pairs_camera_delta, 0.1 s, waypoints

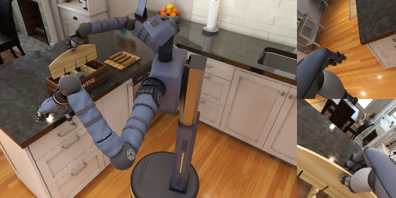R -477 -308 1481, -15 68 72, -77 -54 34, 1, tips 16 44 123, 21 59 123, 5 59 126, -12 66 122, -28 68 109. L -358 81 932, -1 79 62, 96 18 -22, 96, tips 15 12 123, 21 -106 124, 4 -106 125, -13 -107 122, -28 -104 102. Base. Camera 1860, 1 -79 -62

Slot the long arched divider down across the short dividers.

R: position x=+0 y=+4 z=+2 rotation rx=-0.8 ry=-0.3 rz=-1.3 grip=-1 thumb thumb_x=+2 thumb_y=+21 thumb_z=-10 index index_x=-1 index_y=-11 index_z=-4 middle middle_x=+0 middle_y=-7 middle_z=-3 ring ring_x=+0 ring_y=+0 ring_z=+0 little little_x=+0 little_y=+0 little_z=+0 | L: position x=+0 y=+0 z=+0 | base forward=+0 left=+0 turn_left=-0.1
